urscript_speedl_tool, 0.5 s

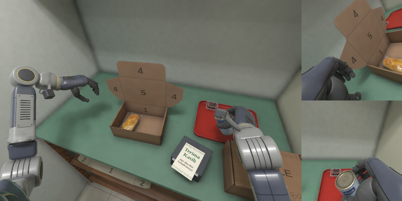R 253 439 339, -16 81 56, 73 -29 63, 45, tips 15 15 124, 21 76 125, 3 76 126, -12 71 121, -27 71 109. L -295 410 475, 19 97 16, -74 25 -63, 36, tips 15 -21 124, 21 -72 126, 4 -72 126, -13 -73 121, -27 -75 109. Base. Camera 1411, -4 69 72, 100 6 0

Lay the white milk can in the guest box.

speedl(in_tool([0.187, -0.143, 0.055, 0.00, -0.55, -0.55]), a=5) # right
rq_move(174) # right
set_thumb([0.000, 0.000, 0.000]) # right
set_index([0.000, 0.000, 0.000]) # right
set_middle([0.000, 0.000, 0.000]) # right
set_ring([0.000, 0.000, 0.000]) # right
set_little([0.000, 0.000, 0.000]) # right
speedl(in_tool([0.000, 0.000, 0.000, 0.00, 0.00, 0.00]), a=5) # left
rq_move(159) # left
set_thumb([0.000, 0.000, 0.000]) # left
set_index([0.000, 0.000, 0.000]) # left
set_middle([0.000, 0.000, 0.000]) # left
set_ring([0.000, 0.000, 0.000]) # left
set_little([0.000, 0.000, 0.000]) # left
set_base([0.000, 0.000, 0.000])
